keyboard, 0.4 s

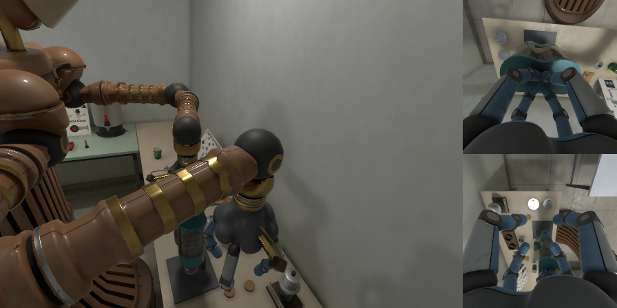R 59 450 302, 0 100 0, -93 0 36, 78, tips 0 -49 179, 49 0 179, 0 48 179, -49 0 179. L -97 533 551, 1 100 1, -96 0 29, 11, tips 0 16 177, 13 5 176, -4 -15 177, -16 -5 176. Base. Camera 948, 5 50 87, 100 -10 0

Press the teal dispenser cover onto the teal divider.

L> z11 thumb 0 18 6 index 21 3 8 middle -1 -23 9 ring -22 -2 8
